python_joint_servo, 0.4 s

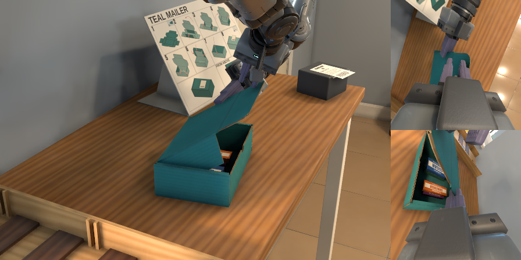R joints 30 49 -103 91 28 11 -18, 365 -111 984, 51 77 -38, 58 2 82, 4. L joints 60 27 -114 115 -17 -41 41, 299 -66 1065, 24 -55 -80, -93 10 -34, 19. Torso joints 783. Base. Camera 220 1016 1457, 17 -89 -43, -98 -18 0
right.servo_j([0.522, 0.858, -1.795, 1.587, 0.481, 0.193, -0.308])
right.gripper.move(0.004)
left.servo_j([1.052, 0.467, -1.983, 2.014, -0.298, -0.718, 0.713])
left.gripper.move(0.019)
torso.move(0.783)
base.move(0.000, 0.000, 0.000)

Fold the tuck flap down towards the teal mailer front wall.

right.servo_j([0.518, 0.854, -1.796, 1.581, 0.487, 0.191, -0.320])
right.gripper.move(0.000)
left.servo_j([0.998, 0.451, -2.023, 1.984, -0.203, -0.743, 0.642])
